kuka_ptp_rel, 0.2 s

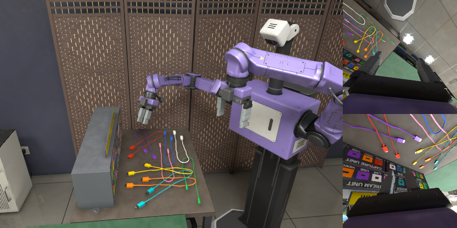R joints 127 99 65 115 -64 -88 27, 477 -441 184, 46 15 -88, -27 96 2, 30. L joints 151 23 65 88 5 -120 96, 417 75 409, 0 0 -100, 0 100 0, 94. Torso joints 751. Camera 1051 575 821, -53 -71 -46, -81 59 1

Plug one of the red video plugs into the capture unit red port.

R: PTP_REL {A1 -2.68, A2 0.53, A3 -3.71, A4 -5.14, A5 -2.02, A6 11.76, A7 -12.99}
L: PTP_REL {A1 -0.01, A2 -0.02, A3 -0.01, A4 -0.06, A5 0.03, A6 -0.04, A7 -0.01}
